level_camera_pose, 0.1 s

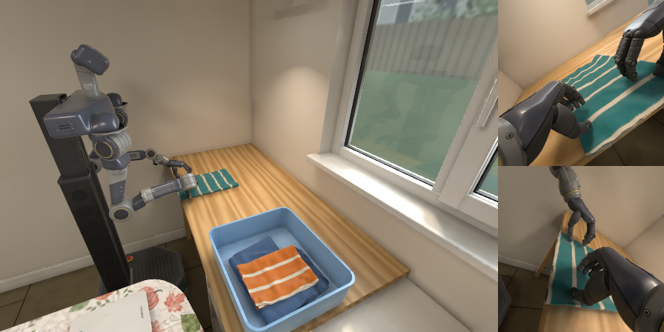R -337 717 1075, -11 95 29, -15 -31 94, 38, tips 16 20 124, 21 72 126, 4 72 125, -13 73 121, -28 75 109. L -396 718 1225, 35 93 -11, -92 31 -24, 36, tips 16 -22 124, 21 -72 125, 4 -73 125, -13 -72 122, -28 -75 109. Base. Camera 1542, 0 46 89, 100 0 0
R416679519489595529485469594038t500500500i500500500m500500500r500500500l500500500 L401679556535593489408531476036t500500500i500500500m500500500r500500500l500500500 B500500500

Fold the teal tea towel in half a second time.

R413679517489595530486469594037t499501500i499500500r500500501 L398680555534593489408531476042t500507501i499499500
